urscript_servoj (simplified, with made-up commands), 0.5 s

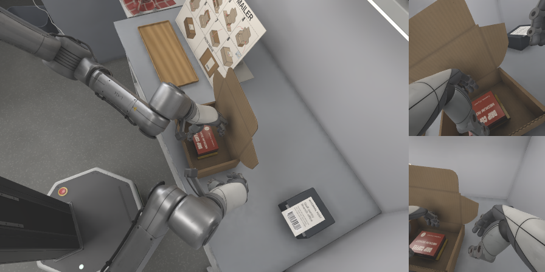R joints 1 24 -20 124 13 -70 57, 539 -204 962, 11 46 -88, 96 -26 -2, 30, tips 15 28 134, 25 74 135, 7 74 135, -12 75 132. L joints 27 12 -57 96 0 -75 63, 575 -37 893, -1 -10 -99, -99 11 0, 87, tips 10 1 134, 25 -102 136, 7 -102 135, -11 -103 132. Torso joints 887. Base. Camera 362 -311 1622, 26 34 -90, 90 -42 10
right: servoj([0.0093, 0.4122, -0.3542, 2.1586, 0.2355, -1.2293, 0.9956])
right: rq_move(182)
right: set_thumb([0.015, 0.028, 0.134])
right: set_index([0.025, 0.074, 0.135])
right: set_middle([0.007, 0.074, 0.135])
right: set_ring([-0.012, 0.075, 0.132])
left: servoj([0.4717, 0.2131, -0.9878, 1.6679, -0.0057, -1.3012, 1.1014])
left: rq_move(42)
left: set_thumb([0.010, 0.001, 0.134])
left: set_index([0.025, -0.102, 0.136])
left: set_middle([0.007, -0.102, 0.135])
left: set_ring([-0.011, -0.103, 0.132])
set_torso([0.887])
set_base([0.000, 0.000, 0.0000])

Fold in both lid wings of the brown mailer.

right: servoj([0.2650, 0.4744, -0.2761, 2.0189, 0.5656, -1.2283, 0.9224])
right: rq_move(169)
right: set_thumb([0.015, 0.025, 0.134])
right: set_index([0.025, 0.076, 0.135])
right: set_middle([0.007, 0.076, 0.135])
right: set_ring([-0.012, 0.077, 0.132])
left: servoj([0.4478, 0.3848, -0.7826, 1.9447, 0.2569, -1.2990, 1.0436])
left: rq_move(126)
left: set_thumb([0.013, -0.017, 0.134])
left: set_index([0.025, -0.084, 0.136])
left: set_middle([0.006, -0.083, 0.135])
left: set_ring([-0.011, -0.085, 0.132])
